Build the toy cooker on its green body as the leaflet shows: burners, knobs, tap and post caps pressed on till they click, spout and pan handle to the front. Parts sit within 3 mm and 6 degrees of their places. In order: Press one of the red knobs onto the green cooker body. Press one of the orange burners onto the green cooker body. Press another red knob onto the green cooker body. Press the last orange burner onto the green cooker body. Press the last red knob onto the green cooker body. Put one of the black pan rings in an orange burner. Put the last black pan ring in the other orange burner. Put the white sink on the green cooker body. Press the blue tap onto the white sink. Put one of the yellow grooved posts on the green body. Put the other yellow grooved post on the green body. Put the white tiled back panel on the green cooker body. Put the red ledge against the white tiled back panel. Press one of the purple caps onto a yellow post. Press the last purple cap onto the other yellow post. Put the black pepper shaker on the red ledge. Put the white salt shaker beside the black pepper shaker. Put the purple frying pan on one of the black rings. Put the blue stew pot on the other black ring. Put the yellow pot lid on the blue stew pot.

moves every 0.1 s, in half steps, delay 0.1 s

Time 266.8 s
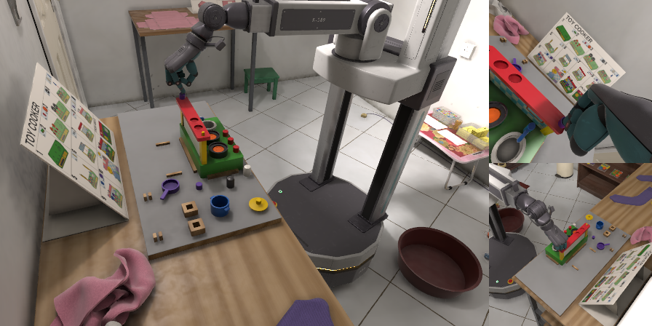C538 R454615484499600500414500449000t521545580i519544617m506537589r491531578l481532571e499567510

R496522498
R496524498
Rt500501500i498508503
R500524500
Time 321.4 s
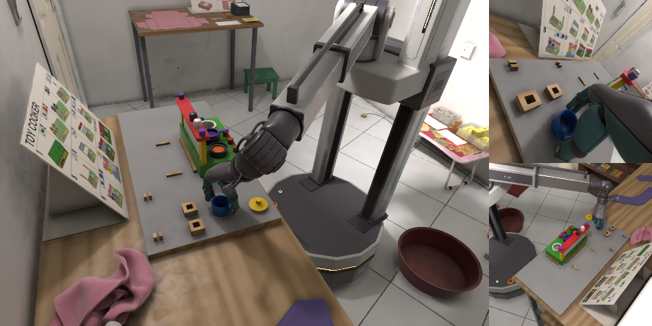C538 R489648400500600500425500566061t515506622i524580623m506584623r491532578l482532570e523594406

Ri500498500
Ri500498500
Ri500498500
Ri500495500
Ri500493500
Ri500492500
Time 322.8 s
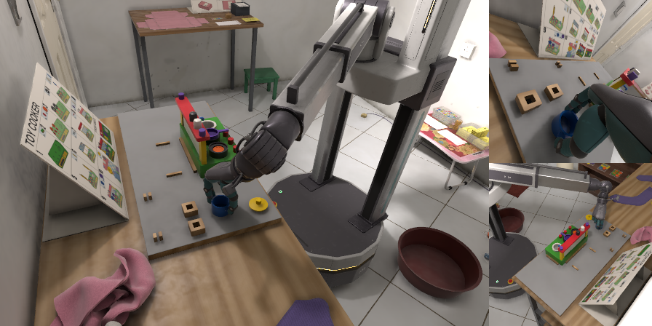C538 R489648400500600500425500566052t515511623i525572623m506582623r491531575l483531566e523594406

Rr500499496l501499496
R500486502r500499496
R498460504r500499496l501500498
R498430516500502500500r500499496
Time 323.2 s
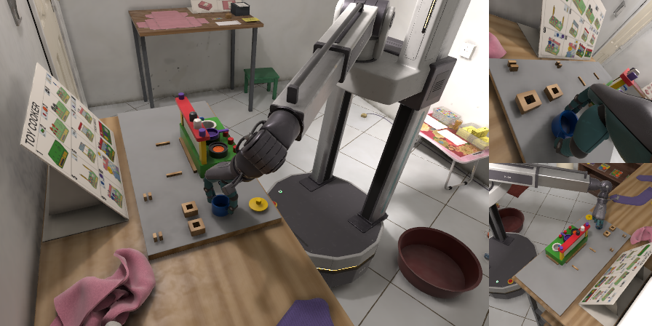C538 R489647400500600500425500566052t515510623i524572623m506582623r492529571l484529561e523594407

R496410536500506500500
R493400556500512500500r500500496l500501499
R491402570500514498500
R489408580500516498500
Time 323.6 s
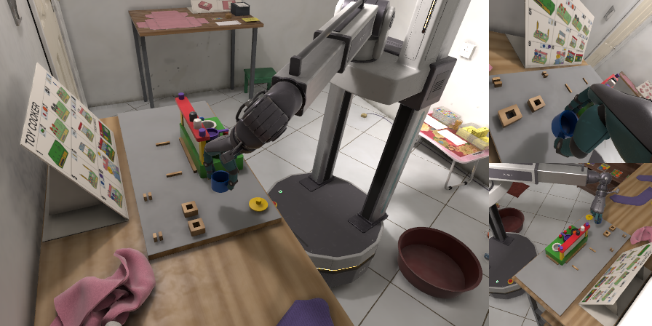C538 R488630406500600500428500569052t515510623i524572623m506582623r492528568l484530559e522578412

R489414586502518500500r500500496l500501499
R489422592502520500500
R489432598502520500500
R489464602502520500500
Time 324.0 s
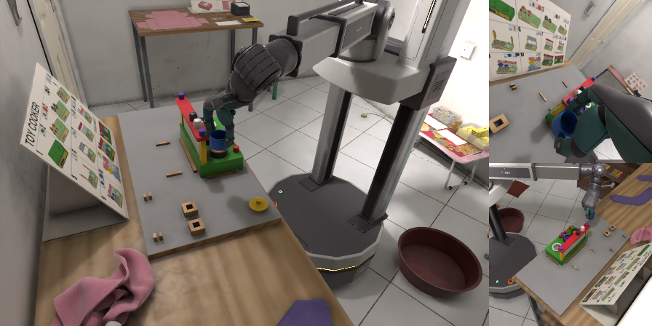C538 R486611424501600500437501578052t515510623i524572623m506582623r492529565l483531556e519562426

R489512598502520500500
R491560578502516498500
R494594546500510498500
R496600520
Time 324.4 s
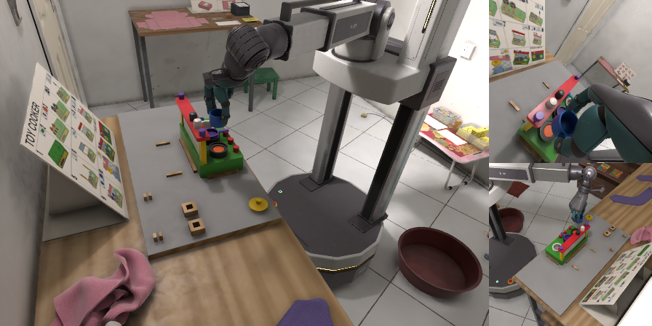C538 R484612443501600500448501585052t515510623i524572623m506582623r492528564l483531556e516563442

R498584506
R498552502
R498522500
hold
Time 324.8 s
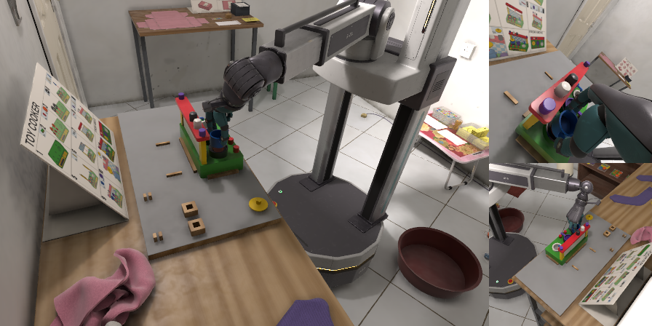C538 R484630446501600500449501586052t515510623i524572623m506582623r492528564l483531556e516578444

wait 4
R498500502
hold
hold
hold
R498502502
R498506502502502500500
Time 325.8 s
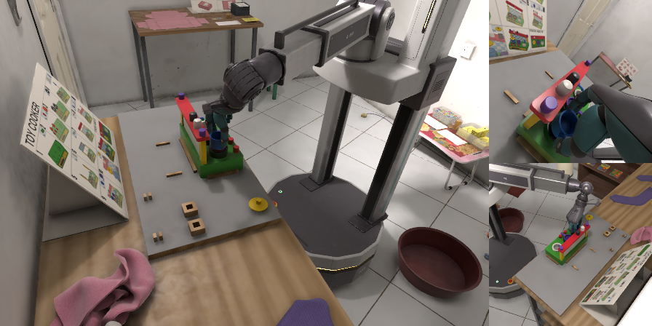C538 R484630446501600500449501586052t515510623i524572623m506582623r492528564l483531556e516578444

R498508500
R498508500
R498506500
R498506502
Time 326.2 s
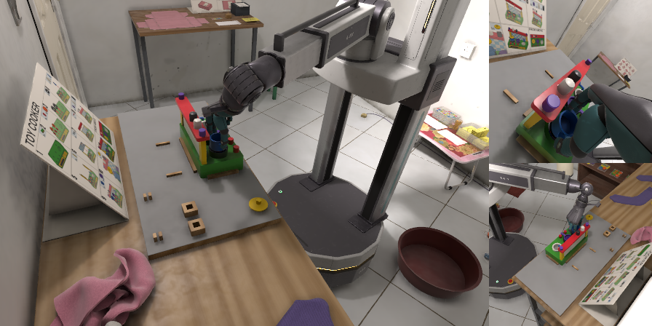C538 R484631446501600501450500587052t515510623i524572623m506582623r492528564l483531556e515579443

hold
R498504502
R498504500
R498506500500500498500
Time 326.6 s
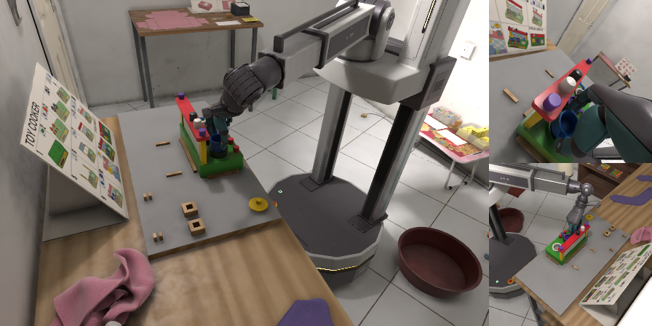C538 R484632446501600501450500587052t515510623i524572623m506582623r492528564l483531556e515580443

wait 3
Rt500507499i499494499m500497499r500500499
Rt499500500i500499500m500501500r500500501l501500500
Rt500499500i500501500r499500500l500500499
Rr500500499l499500500
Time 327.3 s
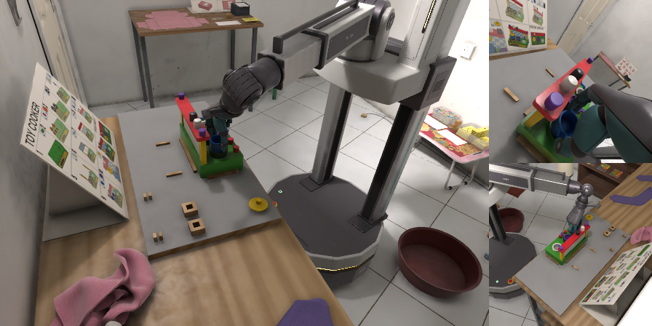C538 R484633446502600501450500587054t515510623i524573623m506583623r492528565l483531556e515581443

Rt500499500i500501500m500501500r500500499l500500501
Rt500499500l500500501
Rt500495499i500505499m500505500r500500501
R498488500t500494499i500510499m500508500r500501505l500499505
R500464498t500496499i500512499r500501506l500500509
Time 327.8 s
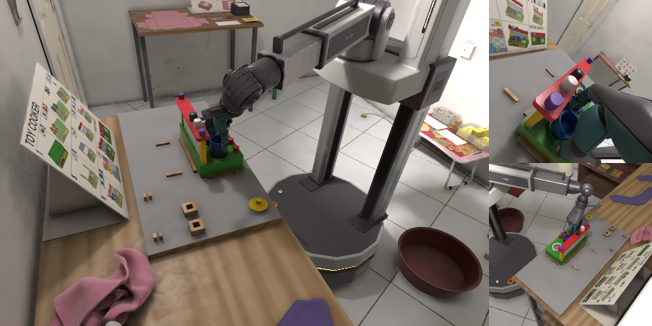C538 R484632446502600501450500587062t515506623i524577623m506587623r492528565l482531556e515581443

R512450482498496500500t500500499i500510500m500503500l500500506
R535456448498490500500t500502500r500501503l500502508
R553480421500486500500t500503500i499491500m501497500r499502507l500502508
R561506407500484502500t500506500i499487500m501493500
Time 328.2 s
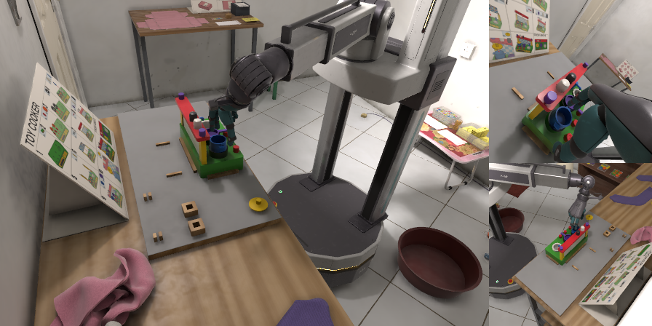C538 R489624438502600500446501584071t515504622i524589623m506592623r492530572l482531566e519574440

R563528405500482500500t500508500i500489500m500490500
R563540407500482500500t500510500i500492500m500489500r500500501
R559548411500482500500t500509500i500491500m500489500
R557554415498484500500t500507500i500495500m500489500
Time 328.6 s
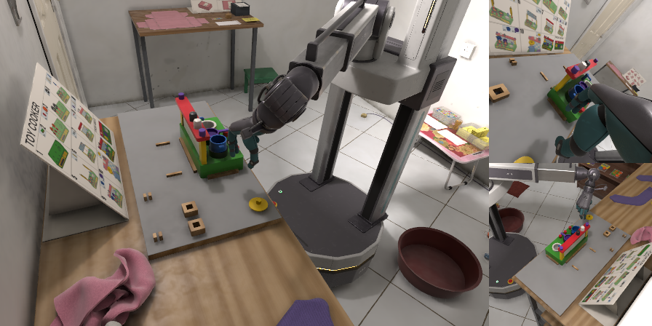C538 R503630419500600501436499577048t515514622i524574623m506580623r491531578l482532570e533578424

R549556426498486500500t500507500i500495500m500489500
R533554450498490500500t500507500m500495500
R516542474t500507500m500496500
R504522492498498498500t500503500
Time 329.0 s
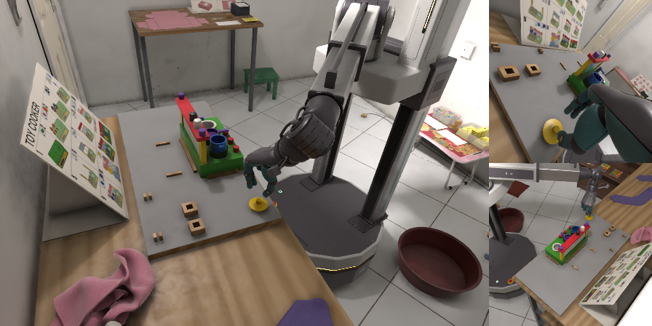C538 R512641405500600501429499571030t515523622i524567623m506569623r491531578l482532570e543588412

Rt500504500
R498500502t500504499i500498499m500498499r500500499l501500500
Rt500501500i501500500m500500499
R498506500t500501500i500501500m500501500
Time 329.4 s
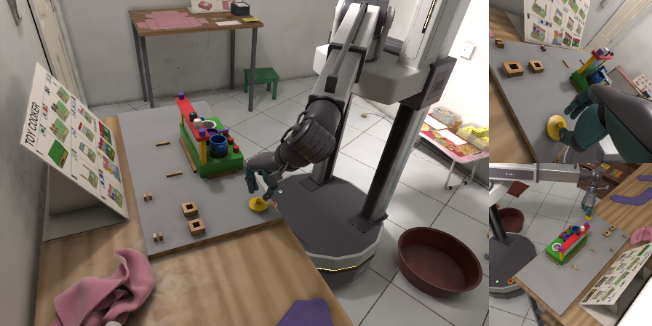C538 R513643405500600500429500570024t515527622i524566623m506566623r491531578l482532570e544590411

R498520500
R498530500t500502500i500498500m500498500
R498530500t500505500i500496500m500496500
R498522502i500496500m500495500
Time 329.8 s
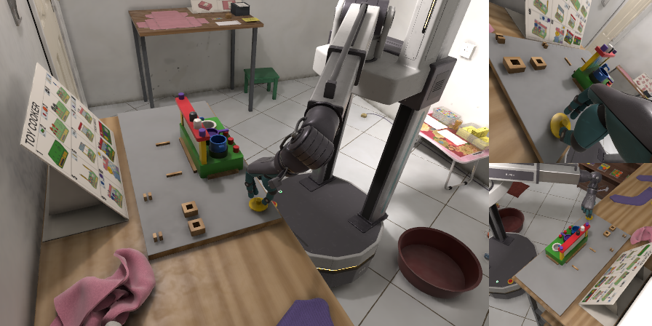C538 R513647405500600500429500570023t515528622i524566623m506566623r491532578l482532570e544593411

Rt500504500i500496499m500496500
Rt500504500i500496499m500496500
R498500500t500504500m500496500
Rt500504500i500499500m500496500
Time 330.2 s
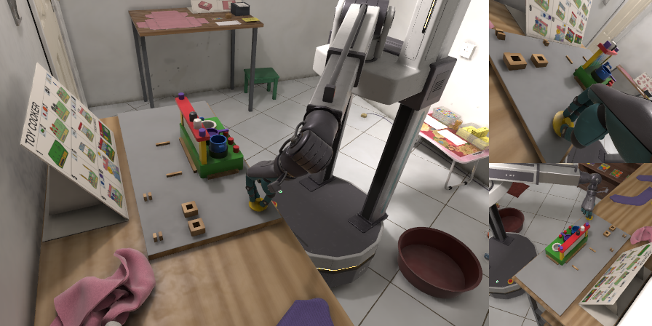C538 R513649405500600500429500570012t515534622i524561622m506560623r491532578l482532570e544595411

Rt499504500m500496500
Rt500499500m500501500
Rm500501500
hold
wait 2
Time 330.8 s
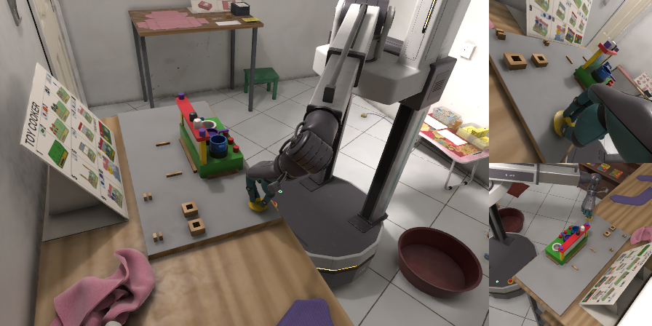C538 R513650405500600500429500570011t515534622i524560622m506559623r491532578l482532570e544595411

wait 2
Rt500504499i500502500m500498499
Rt500507498i499501500m500496499r500499496l501500497
Rt500503500i500501500m500497500r500499500l500501501
Rt500499500i500499500m499500500r500500501
Rt500501499i500502500m500499499r500500501
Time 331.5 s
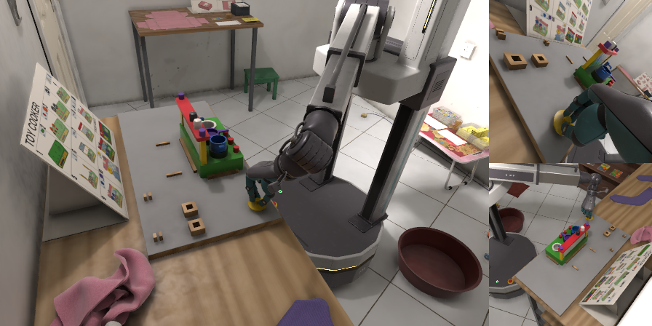C538 R513650405500600500429500570009t515536622i524562622m506558623r491531577l482532569e544595411

Rt500506498i500501500m500497498r500499497l501499498
R498496502m500497499r500499496l502499496
R496474504r500499496
R492450512i500499500r500499496l501499496
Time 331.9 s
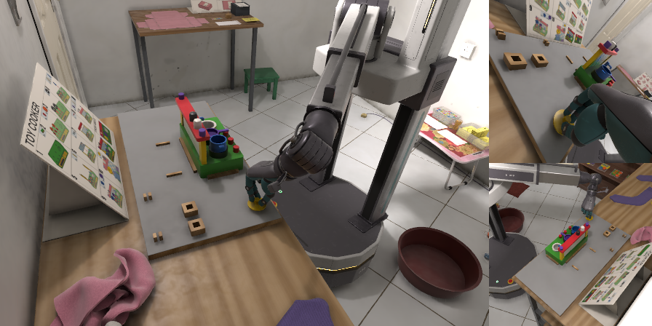C538 R513649405500600500429500570008t516538621i524563622m506558622r492530576l482532568e544595411

R478430536500502500500t499503499m500497499r500499496l501499496
R459424560500504500500i499498500r500499496
R447430577500504500500r500499496l501500498
R443442587500504500500
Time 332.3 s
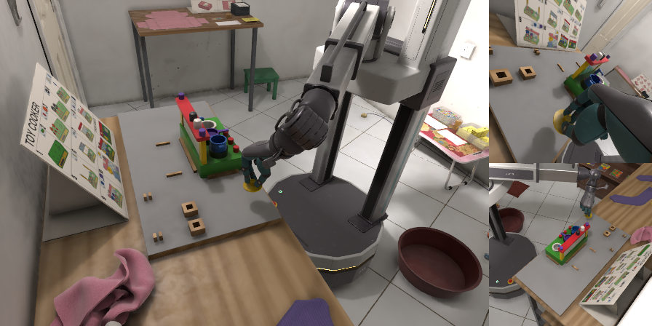C538 R509636411500600500430500571007t516539621i524563623m506557623r492529572l483530563e540584417

R441452591500504500500
R439458593500506500500
R437466595502506500500
R439476591502506500500
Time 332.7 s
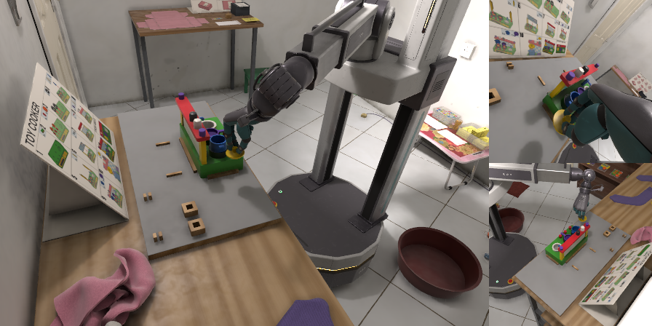C538 R495624433501600499433501574007t515538621i523563623m506557623r492529570l483530562e527573439

R451496572
R468514548
R482516524
hold
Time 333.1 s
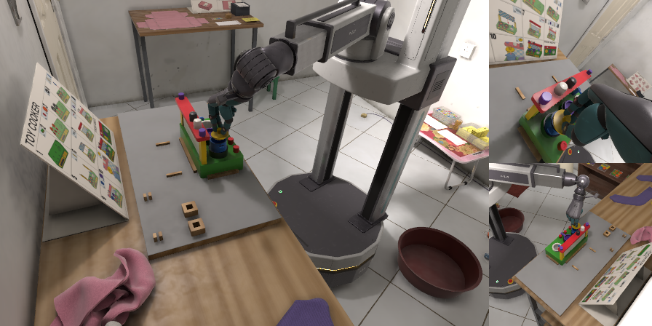C538 R486624445501600500434501575007t515538621i523563623m506557623r492529570l483530562e521573447

hold
hold
R498504500
R498508498
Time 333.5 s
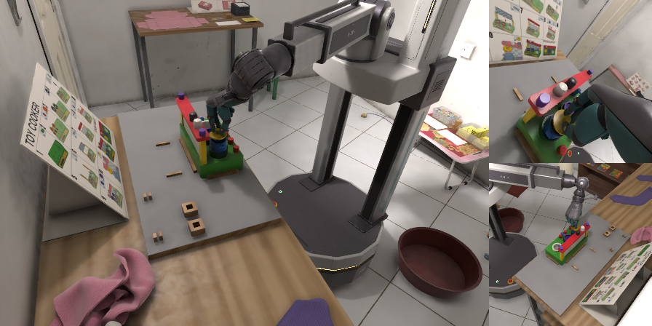C538 R485625446501600500434500575007t515538621i523563623m506557623r492529570l483530562e521574448

R498510498i500497499r500501498
R500512498
R500512500
R498512502
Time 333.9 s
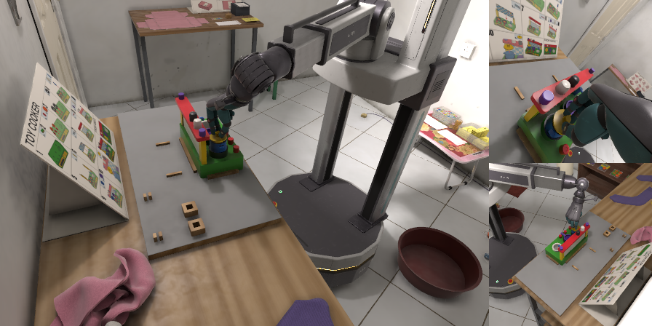C538 R485627446501600500434500575007t515538621i523562622m506557623r492529569l483531561e521576447

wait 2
R498500500
hold
Ri500499500m500499500r500500498
Rt500501500r500500499
Rt500499500i500500499m500501500r500500501
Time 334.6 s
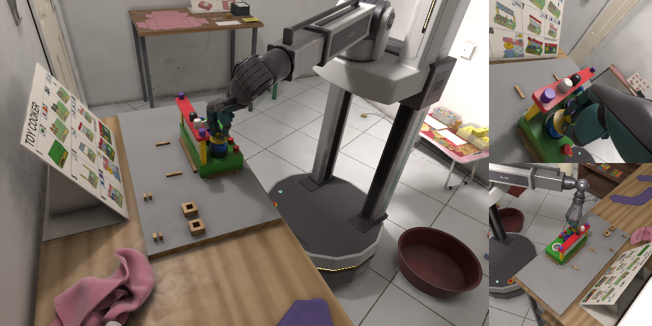C538 R485628446501600500434500575007t515538621i524562622m506557623r492529569l483531561e521577447

Ri500501500r499500500
Rt500499500m500501500r500500499
Rt500499500i500502500m500502500r500500499
Rt500497500i500502500m500503500
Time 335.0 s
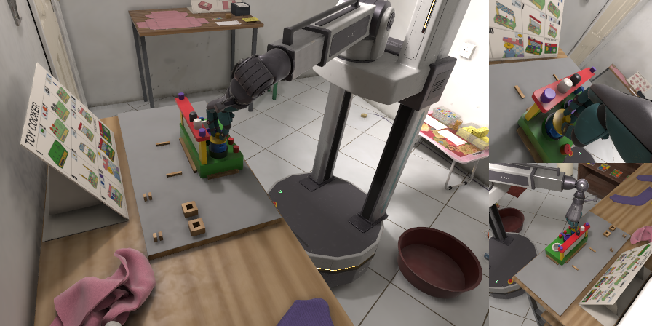C538 R485628446501600500434500575009t515537621i524564622m506558623r492529570l483531562e521577447

R498498502i500501500m500502500
R500470502i500499500
R504438506t500498500i500499500m500503500r500500503l500500502
R520408520t500498500
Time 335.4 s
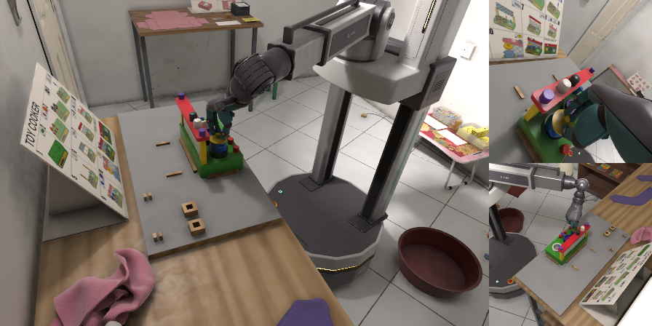C538 R485626446501600500434500575014t515534621i524565622m506560623r492529570l483531562e521575447

R536394534t500497500i500501500m500503500r499501506l500500502
R542404536t500494500i500505500m500506500r499502504l500500502
R536428532t500491500i500509500m500508500r499502504l499502507
R520462520t500491500i500509500m500509500
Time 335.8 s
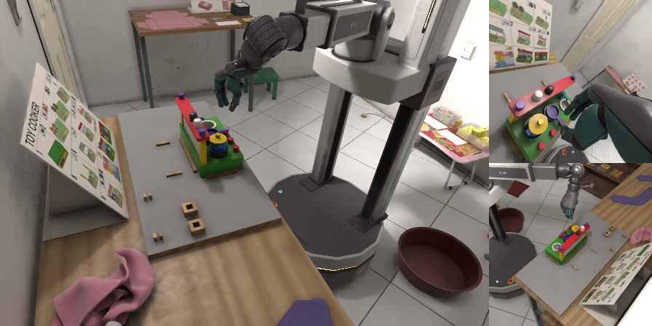C538 R492606451501600500434501575020t515531621i524566622m506565623r491530575l483530564e527558453

R506488508502502500500
Ri500502500
R498500500500500500500
hold
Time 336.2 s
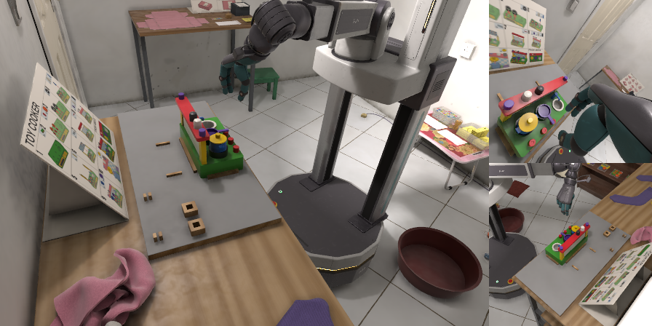C538 R495601454500600500435500576037t515522621i524574622m506574623r491532578l482532570e530554455

Ri500500501
hold
hold
hold
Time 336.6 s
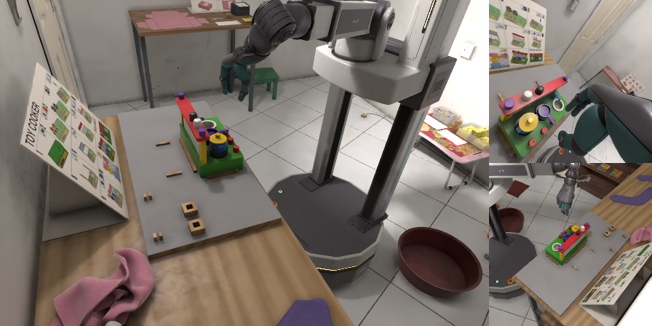C538 R495601454500600500434500576038t515522621i524575623m506574623r491532578l482532570e530554455

hold
hold
hold
hold
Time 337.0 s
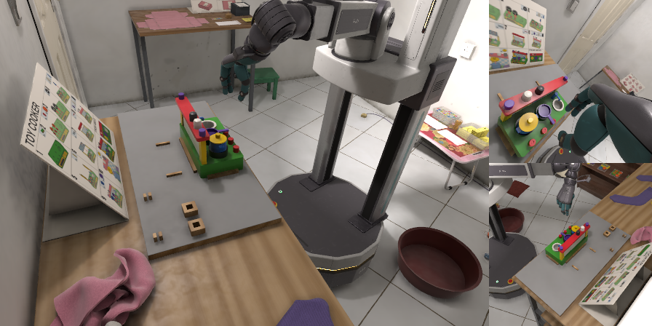C538 R495601454500600500434500576038t515522621i524575623m506574623r491532578l482532570e530554455

hold
hold
hold
hold
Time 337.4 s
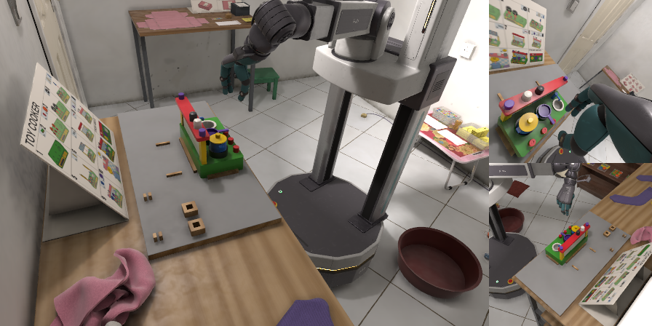C538 R495601454500600500434500576038t515522621i524575623m506574623r491532578l482532570e530554455

done
